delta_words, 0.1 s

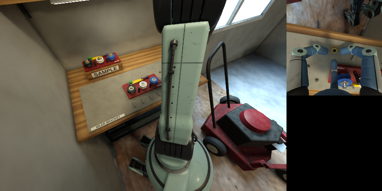R 172 541 456, 0 100 0, -99 0 -14, 34, tips 0 -25 132, 21 12 132, -21 12 132. Base. Camera 574, 0 80 60, 100 0 0

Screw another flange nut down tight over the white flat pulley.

R left 1 down 2 away 1 tipaway 0t500501500i500500500m500500500 B500500500
